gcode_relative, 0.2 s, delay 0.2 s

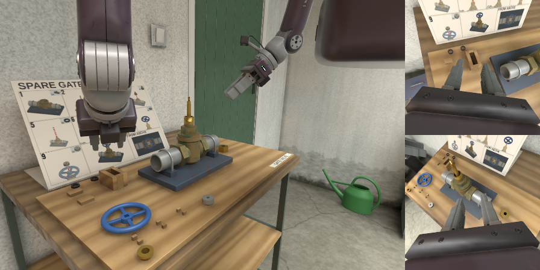R 427 -114 233, 52 51 -68, 70 -71 0, 35. L 507 243 149, 66 -31 -69, -43 -90 0, 38. Base. Camera 46 492 297, 60 -75 -26, -78 -63 2

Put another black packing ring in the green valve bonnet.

T1 G91 G1 X-12.0 Y-28.4 Z0.1 A-0.4 B0.3 C-4.1 S34.5
T2 G91 G1 X33.2 Y9.8 Z-24.5 A-0.3 B-0.7 C1.8 S38.1
